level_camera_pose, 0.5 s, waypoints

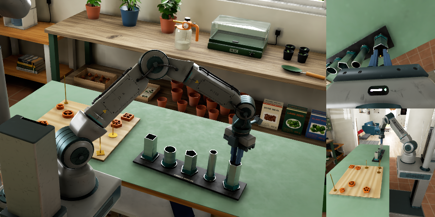R 328 905 1252, 1 100 1, 65 0 -76, 14. Base. Camera 1047, 3 49 87, 100 -6 0
R582726563501600501565500424014 B500500500

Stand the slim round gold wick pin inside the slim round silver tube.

R580714565501600501565500424022
